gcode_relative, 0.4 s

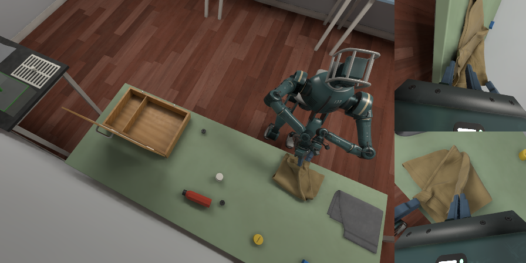R 578 -11 933, 54 29 -79, 80 -46 38, 3. L 482 61 840, 90 -4 -43, 43 2 90, 26. Base. Camera 1166 -438 2235, -36 -19 -91, -43 90 -1

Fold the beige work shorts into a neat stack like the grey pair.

T1 G91 G1 X-10.1 Y6.4 Z-5.6 A-2.6 B-2.8 C0.1 S3.1
T2 G91 G1 X-31.5 Y13.7 Z16.5 A0.1 B2.0 C-0.2 S35.1
